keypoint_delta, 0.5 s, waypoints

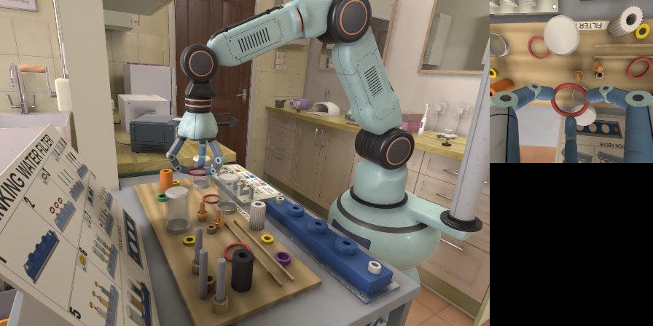R -100 237 638, 0 100 6, -3 6 -100, 49, tips 0 -35 137, 27 15 133, -28 15 133. Base. Camera 382, 2 31 95, 100 -6 0

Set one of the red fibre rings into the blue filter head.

R684500426500501485501500515t500505498i496497498m504497498 B500500500
